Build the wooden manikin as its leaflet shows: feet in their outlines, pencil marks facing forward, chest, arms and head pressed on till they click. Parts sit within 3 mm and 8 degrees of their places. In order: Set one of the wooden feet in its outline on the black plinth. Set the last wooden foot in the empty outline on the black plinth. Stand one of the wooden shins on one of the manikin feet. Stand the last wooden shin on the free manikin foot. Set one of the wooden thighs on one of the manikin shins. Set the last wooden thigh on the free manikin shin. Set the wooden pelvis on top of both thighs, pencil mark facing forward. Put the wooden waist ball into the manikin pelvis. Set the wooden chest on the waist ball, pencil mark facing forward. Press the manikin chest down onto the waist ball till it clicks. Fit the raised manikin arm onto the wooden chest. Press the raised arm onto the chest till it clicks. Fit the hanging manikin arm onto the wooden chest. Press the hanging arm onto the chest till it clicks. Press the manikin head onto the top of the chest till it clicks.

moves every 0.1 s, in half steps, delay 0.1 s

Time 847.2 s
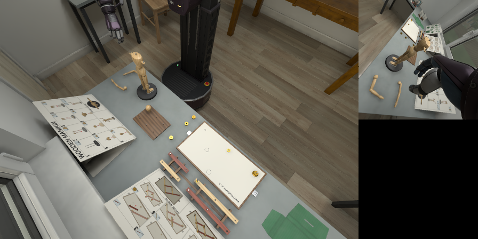C563 R420656446487599489548497412027t513519605i520558605m505559605r492534555l482533550e396612534

R485616510505502491500t501510498i500495499m500496499r500500499l500500498e494560505
R485616510505504491500t500501500i500499500m500499500r500500501l501500500e497558500
R486616511506504492500t500497501i500503500m500501500
R488616510506502492500i500504501m500502501r500500501l500500501
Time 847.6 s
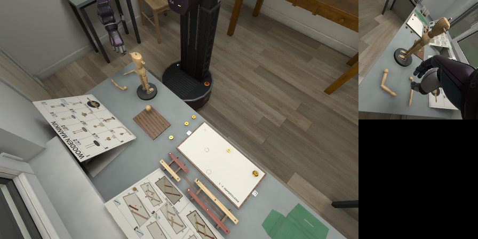C563 R416679448493600494546498411015t513526603i520554605m505555604r492534555l482533549e395623534

R486608509505502493500m500502501
R486602509505502493500
R489584509505504493500
R492564506
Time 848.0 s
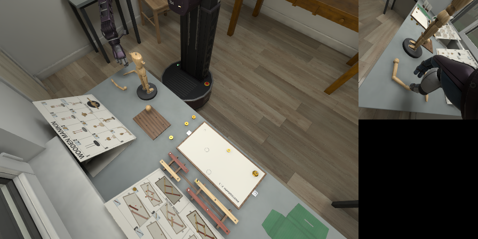C563 R413701450498600498545499411023t513522604i520558605m505558605r492534556l482533550e397636533

R497534503502502499500
R501514502
hold
hold
